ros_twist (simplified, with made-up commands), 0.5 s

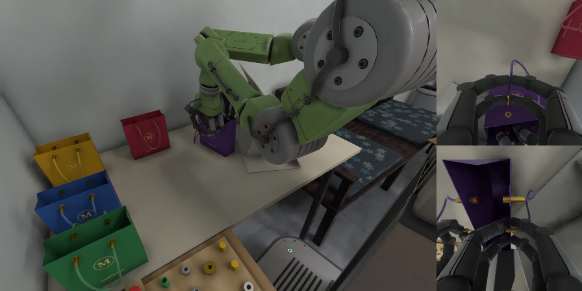R 471 1 141, -31 -2 -95, 8 -100 -1, 0, tips 18 -4 146, 18 8 146, -18 8 146, -18 -5 146. L 462 108 125, 17 2 -99, 98 8 17, 0, tips 19 8 131, 18 -5 131, -18 -9 130, -18 8 130. Base. Camera -17 477 509, 60 -54 -59, -67 -74 -2

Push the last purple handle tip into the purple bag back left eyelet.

right_twist: {linear: {x: 0.000, y: 0.000, z: 0.000}, angular: {x: 0.00, y: 0.00, z: 0.00}}
right_gripper: {position: 0.000}
right_thumb: {thumb_x: 0.000, thumb_y: -0.003, thumb_z: 0.001}
right_index: {index_x: 0.000, index_y: 0.000, index_z: 0.000}
right_middle: {middle_x: 0.000, middle_y: -0.001, middle_z: -0.002}
right_ring: {ring_x: 0.000, ring_y: 0.000, ring_z: 0.000}
left_twist: {linear: {x: 0.000, y: 0.000, z: 0.000}, angular: {x: 0.00, y: 0.00, z: 0.00}}
left_gripper: {position: 0.000}
left_thumb: {thumb_x: -0.001, thumb_y: -0.005, thumb_z: -0.004}
left_index: {index_x: 0.000, index_y: 0.006, index_z: -0.007}
left_middle: {middle_x: 0.000, middle_y: 0.005, middle_z: -0.006}
left_ring: {ring_x: 0.000, ring_y: -0.005, ring_z: -0.006}
cmd_vel: {linear: {x: 0.000, y: 0.000}, angular: {z: 0.000}}
